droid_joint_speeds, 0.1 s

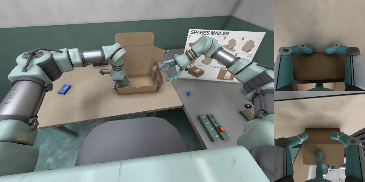R joints 74 55 -70 84 -86 89 29, 535 -233 81, 2 71 -71, -86 37 35, 70, tips 0 -43 145, 38 21 146, -36 22 146. L joints 90 17 -97 88 -129 106 69, 533 68 5, 5 11 -99, 85 52 11, 36, tips 0 26 132, 23 -13 133, -22 -13 132. Torso joints 254. Base. Head -6 52. Camera 99 -10 482, 61 -6 -79, -11 -99 0

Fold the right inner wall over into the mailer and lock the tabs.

[-0.01, -0.18, 0.02, 0.15, -0.08, -0.18, 0.36, 0.50, 0.000, 0.000, 0.000, 0.000, 0.000, 0.000, 0.000, 0.000, 0.000, 0.00, 0.00, 0.00, 0.00, 0.00, 0.00, 0.00, 0.69, 0.000, 0.000, 0.000, 0.000, 0.000, 0.000, 0.000, 0.000, 0.000, 0.000, 0.000, 0.000, 0.00, 0.00, 0.00]
